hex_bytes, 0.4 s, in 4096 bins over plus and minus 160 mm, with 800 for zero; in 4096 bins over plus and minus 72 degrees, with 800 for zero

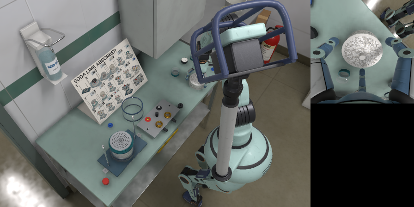R 269 1235 1107, 1 100 0, -49 0 -87, 121, tips 0 -69 147, 59 34 147, -59 34 147. Base. Camera 1283, 0 80 60, 100 0 0

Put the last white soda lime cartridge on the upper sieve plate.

7FF80087D800800800264800800800800800800800800800800800800
